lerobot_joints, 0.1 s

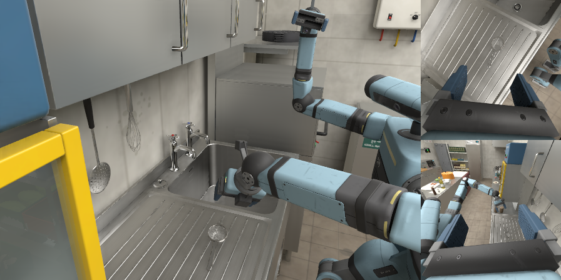R joints 93 21 -17 95 -66 76 -12, 439 -144 706, -6 100 -7, 97 7 22, 94. L joints -10 117 15 115 -49 46 -48, 534 401 300, 43 -46 -78, -88 -41 -25, 81. Torso joints 271. Camera 355 1044 747, 33 -86 -40, -93 -36 0
{"right_j1.pos": 93.5, "right_j2.pos": 21.0, "right_j3.pos": -17.0, "right_j4.pos": 94.7, "right_j5.pos": -65.9, "right_j6.pos": 76.4, "right_j7.pos": -11.8, "right_grip.pos": 100, "left_j1.pos": -10.1, "left_j2.pos": 117.0, "left_j3.pos": 14.9, "left_j4.pos": 114.8, "left_j5.pos": -48.7, "left_j6.pos": 45.6, "left_j7.pos": -48.3, "left_grip.pos": 86, "t1.pos": 270.6}

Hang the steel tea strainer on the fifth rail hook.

{"right_j1.pos": 93.5, "right_j2.pos": 21.0, "right_j3.pos": -17.0, "right_j4.pos": 94.6, "right_j5.pos": -65.9, "right_j6.pos": 76.4, "right_j7.pos": -11.8, "right_grip.pos": 100, "left_j1.pos": -21.3, "left_j2.pos": 126.0, "left_j3.pos": 18.1, "left_j4.pos": 113.7, "left_j5.pos": -49.2, "left_j6.pos": 43.1, "left_j7.pos": -48.3, "left_grip.pos": 86, "t1.pos": 270.5}
